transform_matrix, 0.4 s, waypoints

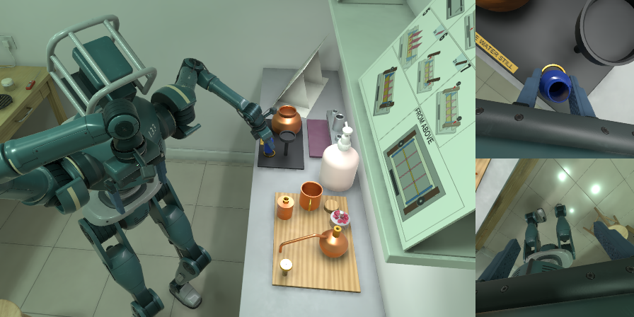R 329 -129 488, 0 0 -100, 0 -100 0, 110. L 165 595 74, 17 37 -91, 91 -42 0, 38. Base. Camera 871 -408 1117, -49 55 -68, 75 66 -1
right matrix: 1.000 0.000 0.000 0.329 0.000 -1.000 0.000 -0.129 0.000 0.000 -1.000 0.488; gripper: 0.110
left matrix: 0.383 0.907 0.174 0.165 0.826 -0.421 0.374 0.595 0.413 0.001 -0.911 0.074; gripper: 0.038
base: 0.000 0.000 0.000

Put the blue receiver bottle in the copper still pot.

left matrix: 0.383 0.907 0.174 0.168 0.823 -0.420 0.382 0.597 0.420 -0.003 -0.908 0.069; gripper: 0.000
